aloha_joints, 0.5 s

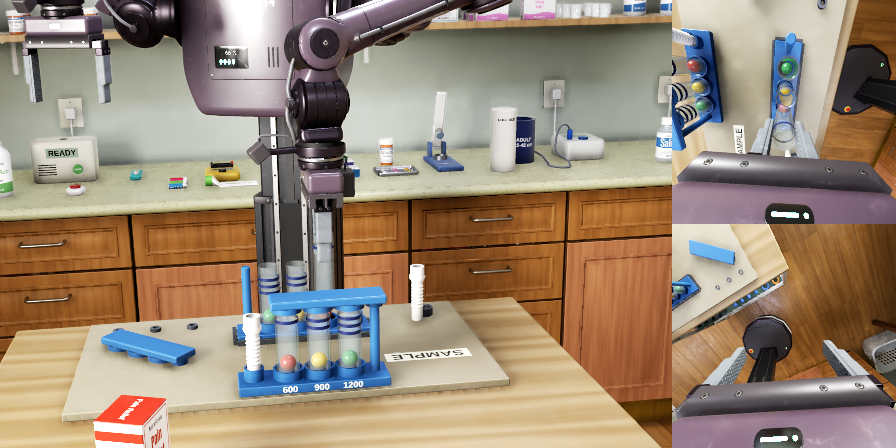R joints -21 139 43 123 -69 42 160, 393 -206 337, 0 0 -100, 0 -100 0, 110. L joints 107 45 -118 102 -72 8 78, 482 228 134, 0 0 -100, -92 -39 0, 29. Torso joints 791. Base. Camera 1679 587 498, -93 -26 -25, -27 96 -2
[1.860, 0.790, -2.062, 1.778, -1.251, 0.141, 1.362, 0.26, -0.374, 2.434, 0.756, 2.152, -1.205, 0.736, 2.787, 1.00, 0.791, 0.000, 0.000, 0.000]

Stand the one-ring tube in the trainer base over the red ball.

[1.783, 0.782, -2.078, 1.749, -1.184, 0.082, 1.348, 0.23, -0.374, 2.434, 0.756, 2.152, -1.205, 0.736, 2.787, 1.00, 0.791, 0.000, 0.000, 0.000]
